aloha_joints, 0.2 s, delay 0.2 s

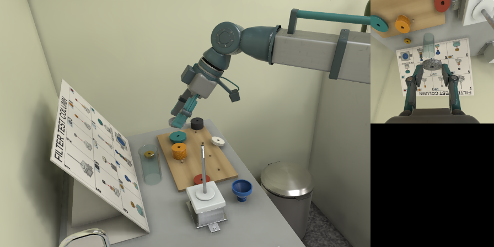R joints -47 94 100 100 20 -64 -36, 524 613 208, 12 57 -81, -98 20 0, 44. Torso joints 654. Camera -158 760 600, 84 -20 -51, -28 -96 -8
[-0.823, 1.643, 0.100, 0.100, 0.346, -1.113, -0.621, 0.46, 0.654]

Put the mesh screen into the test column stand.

[-0.914, 1.711, 0.067, 0.067, 0.370, -1.205, -0.661, 0.35, 0.654]
